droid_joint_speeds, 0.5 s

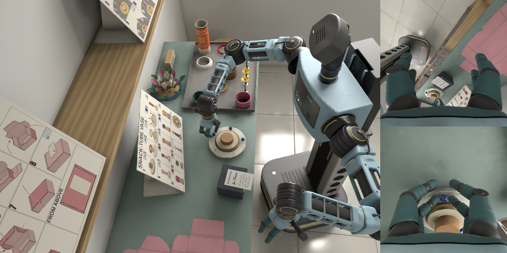R joints 70 40 -83 95 -106 85 16, 487 -160 37, 0 0 -100, -79 -62 0, 21, tips 19 -19 131, 19 18 131, -19 17 131, -19 -17 131. L joints 116 88 -88 108 -80 115 39, 369 429 297, 0 0 -100, 96 28 0, 112, tips 19 66 131, 19 -66 131, -19 -66 131, -19 66 131. Torso joints 658. Base. Camera 579 727 1362, 0 -58 -81, -97 19 -14

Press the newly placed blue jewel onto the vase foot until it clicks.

[0.03, 0.03, 0.03, 0.05, 0.03, 0.04, 0.01, 0.90, 0.000, 0.011, 0.000, 0.000, -0.011, 0.000, 0.000, -0.009, -0.001, 0.000, 0.009, -0.001, 0.00, 0.00, 0.00, 0.00, 0.00, 0.00, 0.00, 0.00, 0.000, 0.000, 0.000, 0.000, 0.000, 0.000, 0.000, 0.000, 0.000, 0.000, 0.000, 0.000, 0.000, 0.000, 0.000, 0.000]
